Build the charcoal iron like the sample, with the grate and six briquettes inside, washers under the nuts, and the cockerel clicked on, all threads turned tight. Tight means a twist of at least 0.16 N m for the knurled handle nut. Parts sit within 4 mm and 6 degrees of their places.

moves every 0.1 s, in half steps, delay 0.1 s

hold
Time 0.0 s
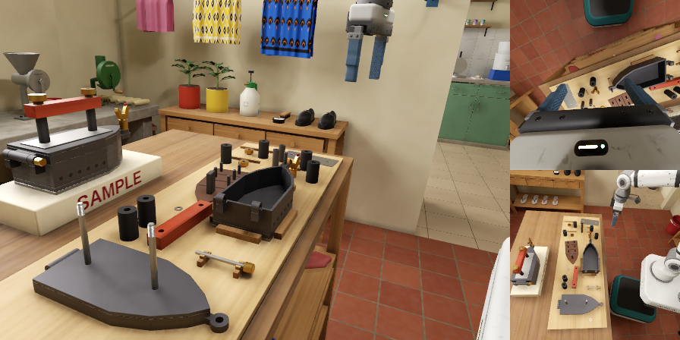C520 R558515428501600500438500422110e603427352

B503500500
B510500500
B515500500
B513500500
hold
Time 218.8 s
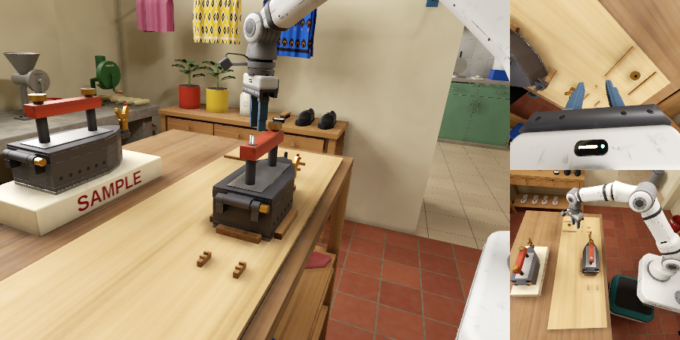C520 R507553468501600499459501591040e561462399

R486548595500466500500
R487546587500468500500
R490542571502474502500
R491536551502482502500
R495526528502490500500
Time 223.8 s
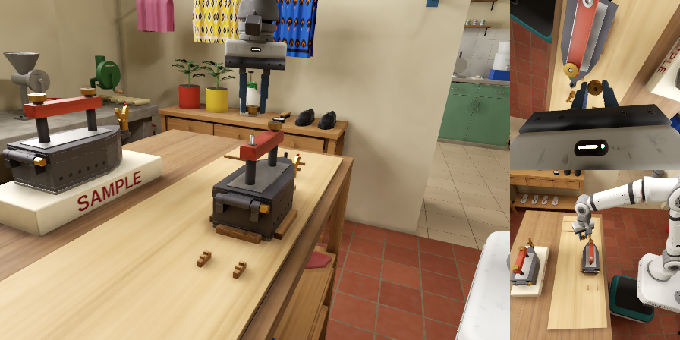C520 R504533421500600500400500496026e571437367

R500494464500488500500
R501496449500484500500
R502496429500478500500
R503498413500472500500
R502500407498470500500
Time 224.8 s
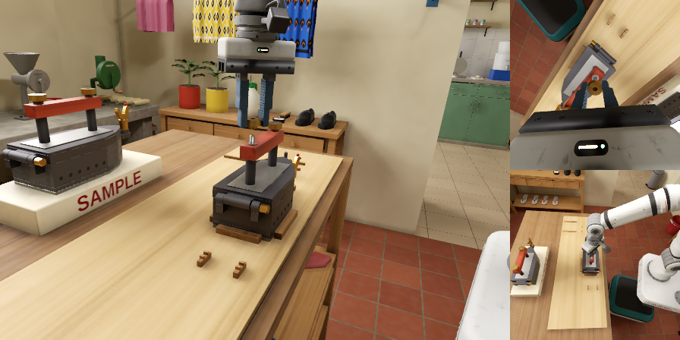C520 R504533389500600500407500463026e578431353

R500502498
hold
hold
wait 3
R500504502
R502510502
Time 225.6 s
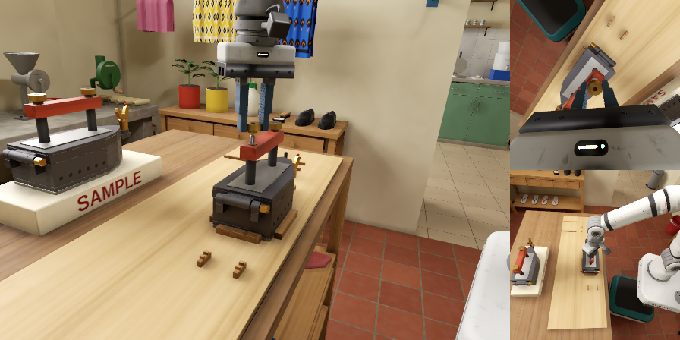C520 R504534389500600500408500462026e578431353

R502512500
R500512500
R500512500
R500510500
R500506500
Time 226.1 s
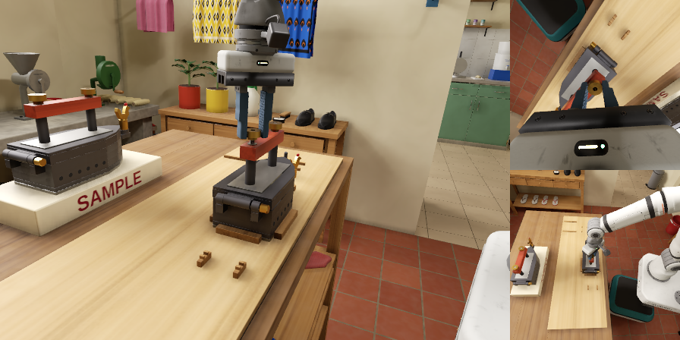C520 R504538389500600500407500462026e577431353

hold
hold
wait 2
R500502500500540500504
R500502500500580500500
R500502500500600500500
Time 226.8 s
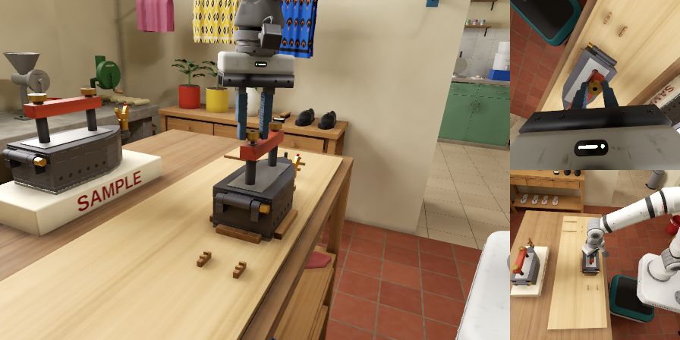C520 R504538389500600500402500480026e577431353

R502502500500602500500
R502502500500602502500
R502502500500602502500
R502502500500602500500
R502502500500602500500
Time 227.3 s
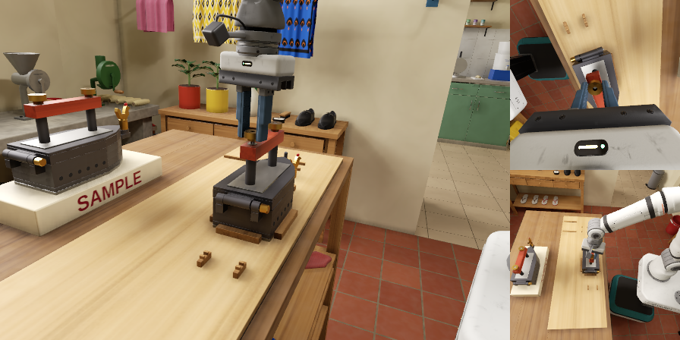C520 R504538389500600500424500565026e577431353

R502502500500602500500
R502502500498604500500
R500502500498602500500
R500502500500596500500
R500502500500562500500
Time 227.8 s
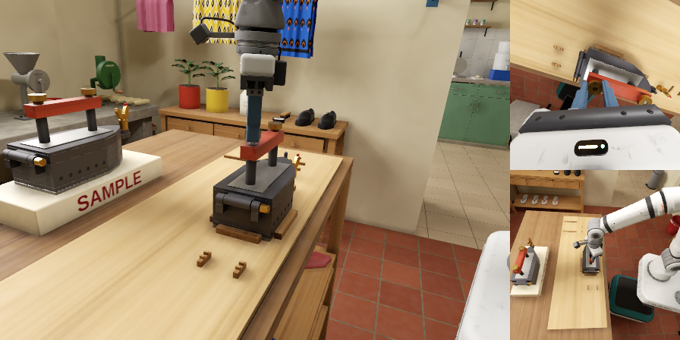C520 R504538389500600500505500600026e577431353

R500502500500524500510
R500502500500504500508
R500502500500490500500
R500502500500452500500
R500500500500410500500
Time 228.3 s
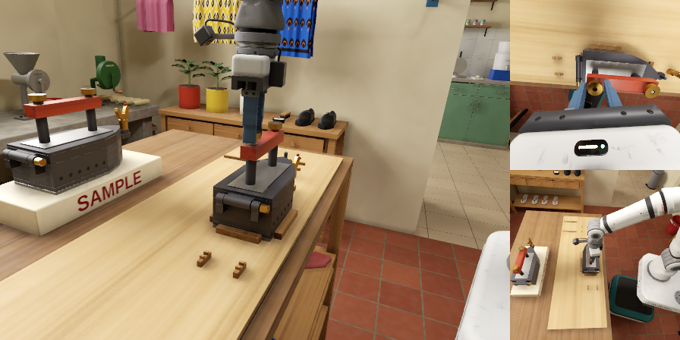C520 R504538389500600500518500598034e577431353

R500500500500388500500
R500498500500386500500
R500498500502386500500
R500500500502384500500
R500500500500384500500
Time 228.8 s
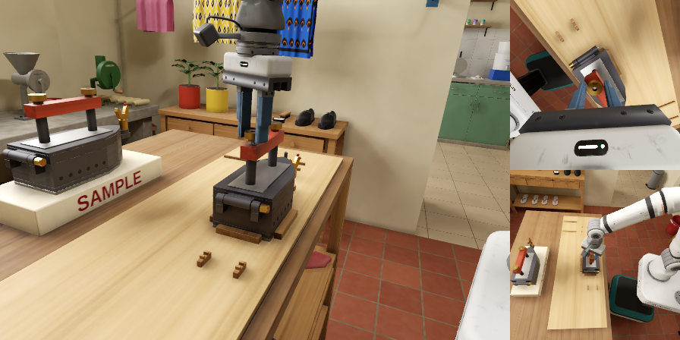C520 R504538389500600501427499568034e577431353

R500500500500386498500
R500500500500386498500
R500500500500384500500
R500500500500384500500
R502498500500384500500
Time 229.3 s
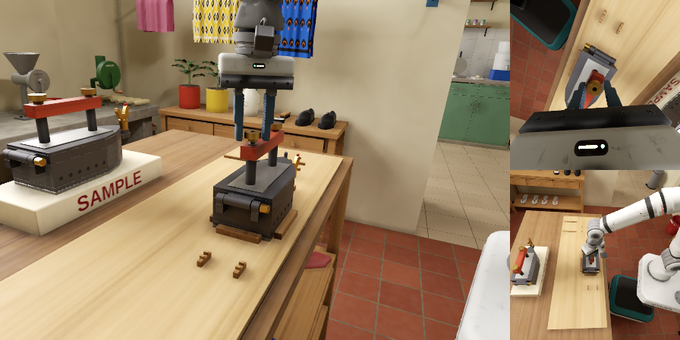C520 R504538389500600500404500471034e576431354

R500500500502384500500
R500500500502386500500
R500500500500386500500
R500498500500384498500
R500500500500384498500
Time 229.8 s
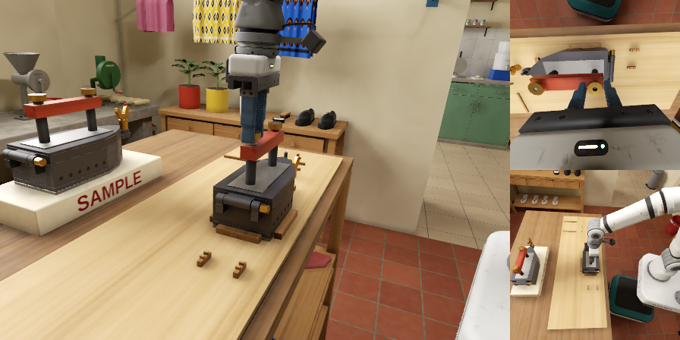C520 R504538389500600500477500403034e577431353

R500500498502386500500
R500500500500386500500
R502498500500384500500
R500500500500384500500
R500500500502386500500
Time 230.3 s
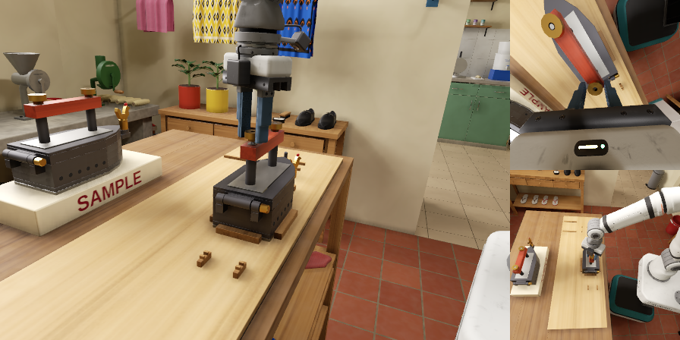C520 R504538389500600500573500432034e576431354

R500500500502386500500
R500500500500384500500
R500500500500384500500
R500500500502386500500
R500500500502386500500
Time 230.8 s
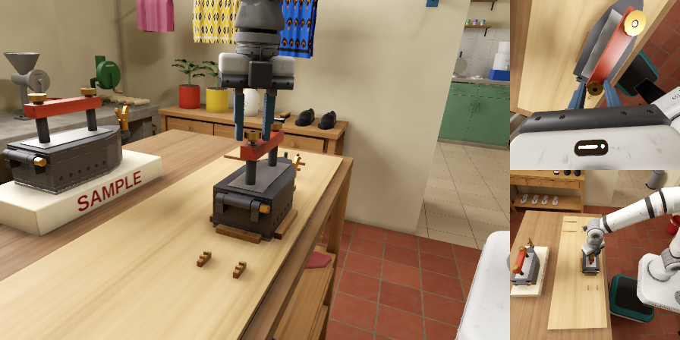C520 R504538389500600500596500529034e576431354

R500498500500392500500
R500500500500430500500
hold
R502500500500496500500
R502498500500500500489
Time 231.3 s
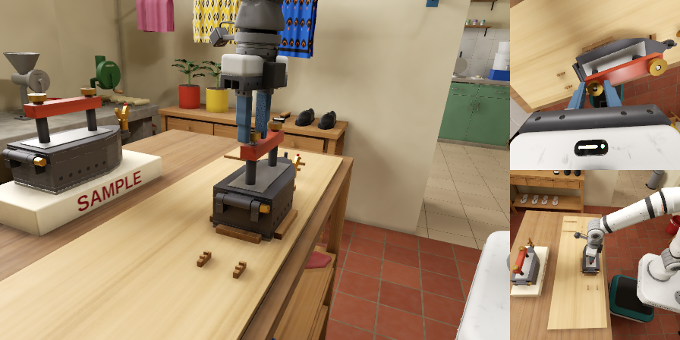C520 R504538389500600500561500579034e577431353

hold
hold
hold
R500500500500500500493
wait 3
R500500500500546500500
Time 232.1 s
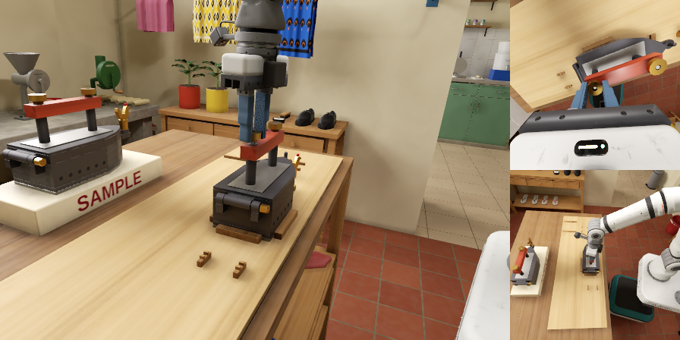C520 R505538389500600500561500579027e577431353

R500500500500594500500
R500500500500614500500
R500500500498614500500
R500500500498616500500
R500500500500616500500
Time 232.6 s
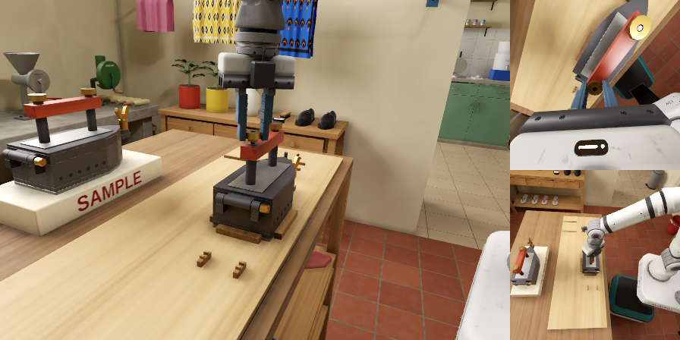C520 R505538389500600500598500517027e577431353

R500500500500616502500
R500500500500616502500
R500500500500616500500
R500500500500616500500
R500500500500614502500
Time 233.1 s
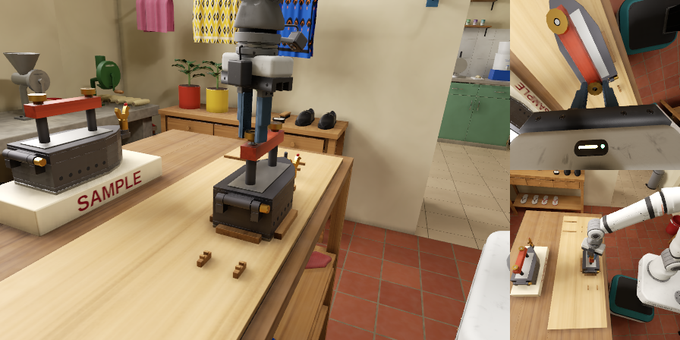C520 R505538389500600500564500423027e576431353

R500500500500614502500
R500500500500616500500
R500500500500616500500
R500500500500616502500
R500500500500616502500
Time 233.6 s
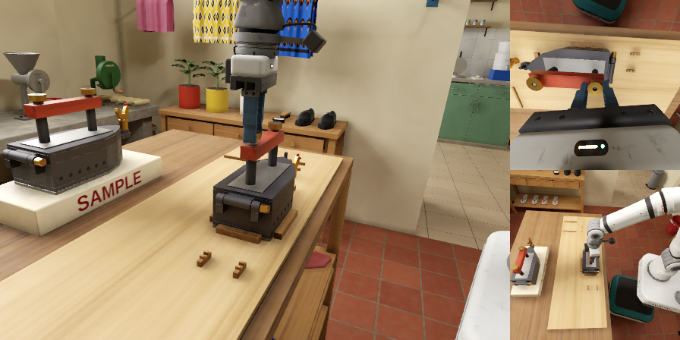C520 R505538389500600501465501406027e576431353

R500500500498616500500
R500500500498616500500
R500500500500616502500
R500500500500614502500
R500500500500614502500
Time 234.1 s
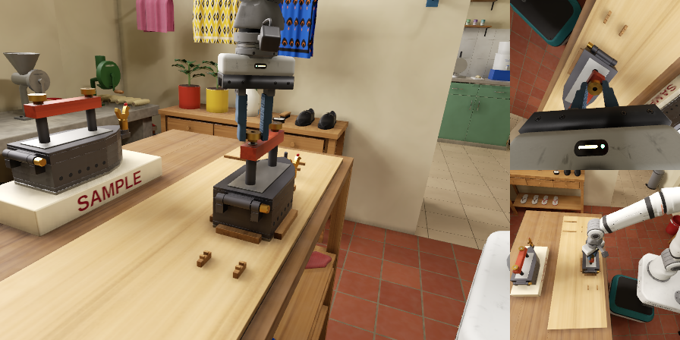C520 R505538389500600501401501483027e576431353

R500500500500616502500
R500500500500616502500
R500500500500616502500
R500500500500616502500
R500500500500616502500
